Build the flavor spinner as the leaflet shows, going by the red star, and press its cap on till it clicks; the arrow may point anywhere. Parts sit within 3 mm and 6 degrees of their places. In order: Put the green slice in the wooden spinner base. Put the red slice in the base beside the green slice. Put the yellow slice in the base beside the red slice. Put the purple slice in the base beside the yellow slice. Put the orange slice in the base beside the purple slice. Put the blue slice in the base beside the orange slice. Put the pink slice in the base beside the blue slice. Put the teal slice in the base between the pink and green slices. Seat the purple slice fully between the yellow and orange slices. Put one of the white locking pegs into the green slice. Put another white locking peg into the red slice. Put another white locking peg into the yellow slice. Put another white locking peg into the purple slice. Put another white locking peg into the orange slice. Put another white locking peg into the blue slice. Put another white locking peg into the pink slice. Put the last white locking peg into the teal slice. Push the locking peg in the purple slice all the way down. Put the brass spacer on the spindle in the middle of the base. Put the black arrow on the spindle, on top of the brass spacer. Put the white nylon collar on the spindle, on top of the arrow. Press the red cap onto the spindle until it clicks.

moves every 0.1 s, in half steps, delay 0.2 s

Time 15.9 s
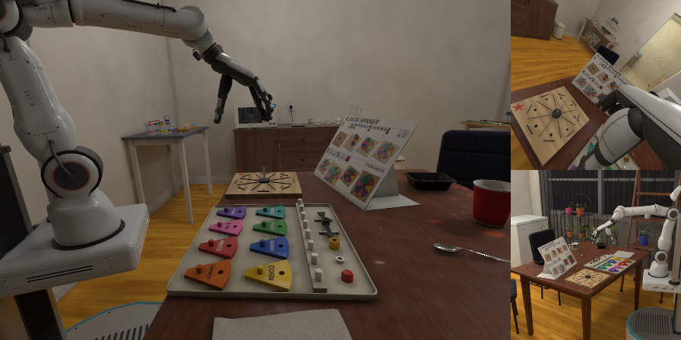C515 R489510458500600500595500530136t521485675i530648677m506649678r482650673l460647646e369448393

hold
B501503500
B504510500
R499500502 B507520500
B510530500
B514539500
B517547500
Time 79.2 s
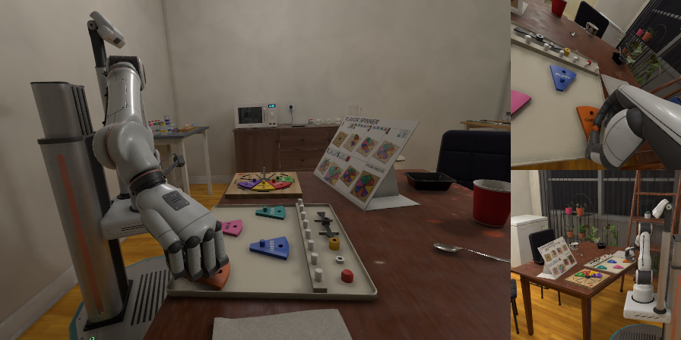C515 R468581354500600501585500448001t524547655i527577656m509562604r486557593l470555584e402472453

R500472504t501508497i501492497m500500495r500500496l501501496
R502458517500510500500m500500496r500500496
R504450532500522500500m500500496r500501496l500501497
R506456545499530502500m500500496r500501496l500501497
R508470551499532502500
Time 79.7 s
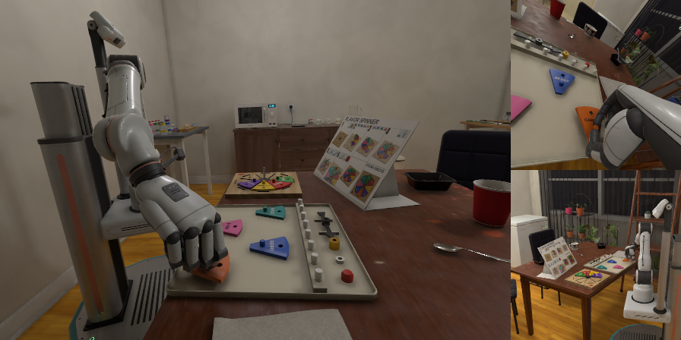C515 R469573358501600501581500441000t524548654i526576657m509562596r486557586l470557577e400469460

R509478553499532502500m500500496r500501496l500501497
R507482552501532503500
R506486550501532503500m500501497r499501497l500501498
R506488550501532503500
R507490548499532502500m500502498r499502499l500501499
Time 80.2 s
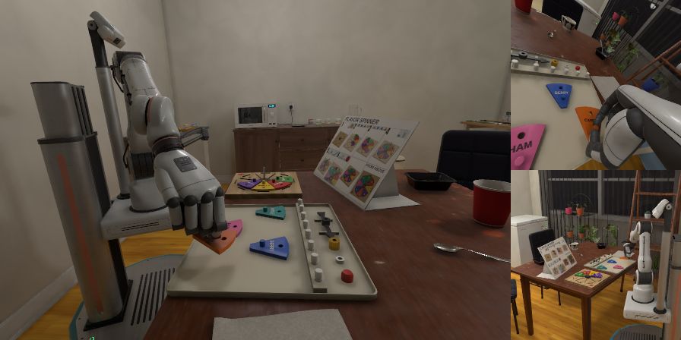C515 R471567370501600501561500421000t524548654i526576657m509562591r486558581l469559573e395465476

R507490548499532502500
R506492550501532503500
R508492555501534503500r500502499
R510492563501540503500
R511492569501544503500
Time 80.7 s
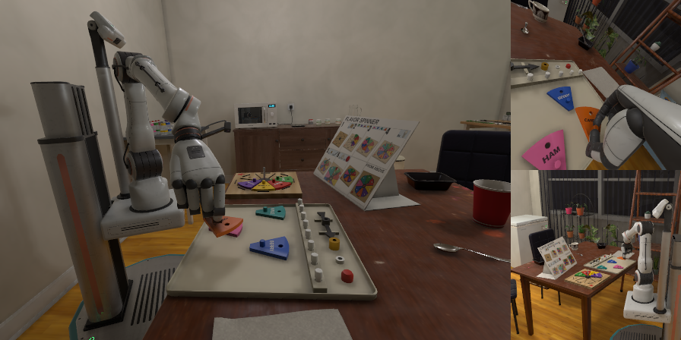C515 R473565384501600500534500406001t524548654i526576657m509564589r486560580l469560572e391464485

R515492578501552503500
R517492591501560503500
R516494597501560503500
R517498599503562502500
R518502598505562503500
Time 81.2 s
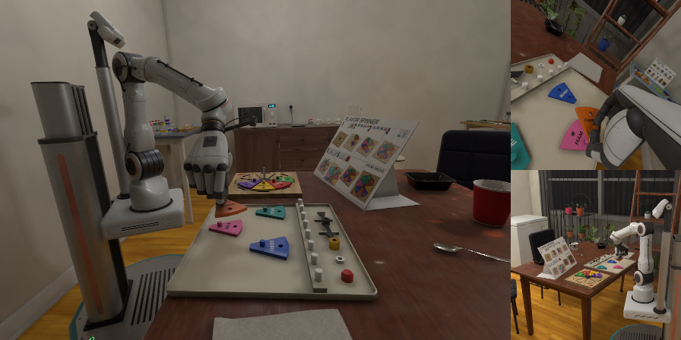C515 R477563406502600499486499401001t524548654i526576657m509564589r486561579l469560572e391463487

R519504600505562503500
R517504599505562503500
R515504598505562503500
R517504599508562502500
R517506599508562502500
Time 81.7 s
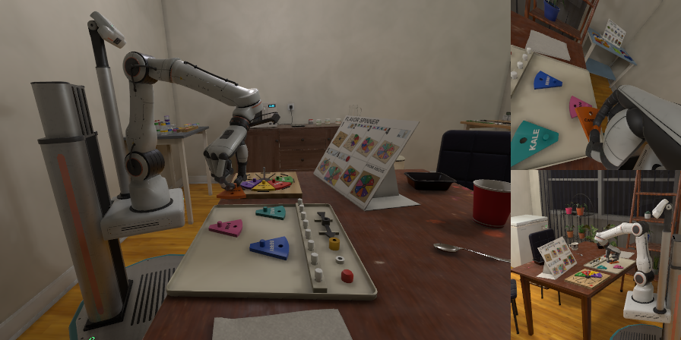C515 R481562432502600497432499426001t524548654i526576657m509564589r486561579l469560572e406465485

R516508601506564501500
R515508598506562501500
R515508598506562501500
R515508598506562501500
R516510601505562499500
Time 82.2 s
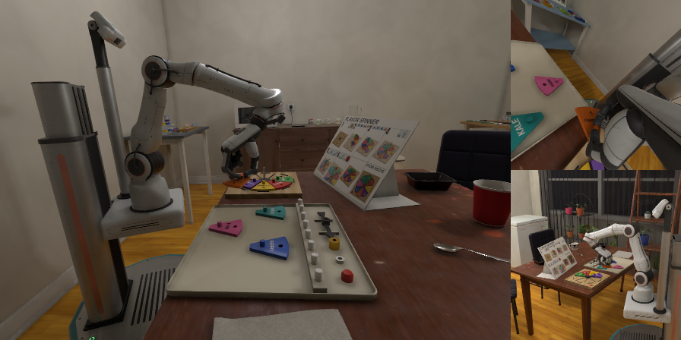C515 R486564461500600498401500483001t524548654i526576657m509564589r486561579l469560572e420470485

R514510596505560499500
R512510588505556499500
R511512578505550499500
R508512562505540499500
R507512548505530499500
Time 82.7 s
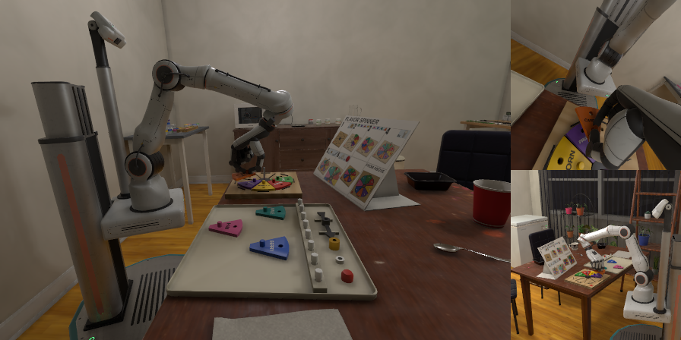C515 R490567486499600497407500538001t524548654i526576657m509564589r486561579l469560572e425472487

R504514532506520497500
R502514517506510497500
R499508506
R499502502
hold
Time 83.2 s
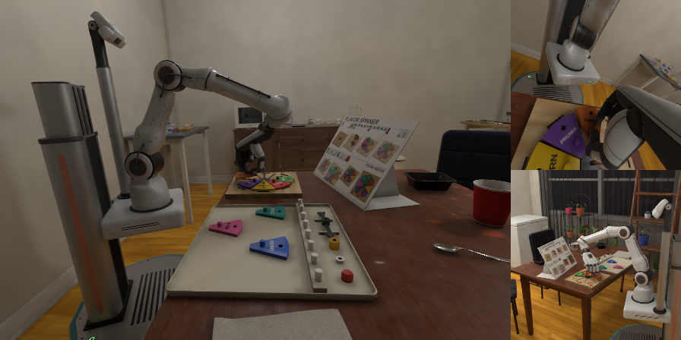C515 R491571494500600499415500553001t524548654i526576657m509564589r486561579l469560572e426472487

hold
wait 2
R498500499
R497500498
Ri502492495
R498498499
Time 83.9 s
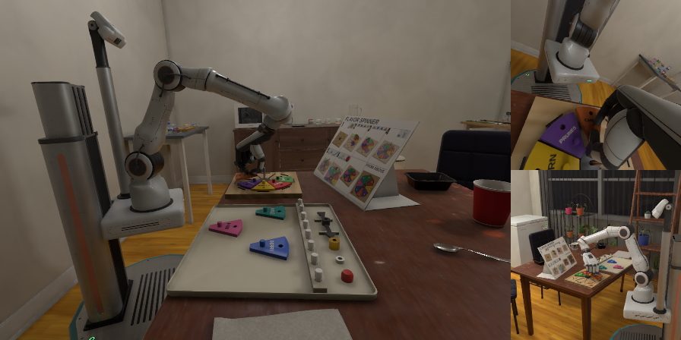C515 R491571494500600500415500552001t524548654i526576657m509564589r486561579l469560572e425472487

hold
hold
hold
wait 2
R502506501500504509500
R505512503500508516500
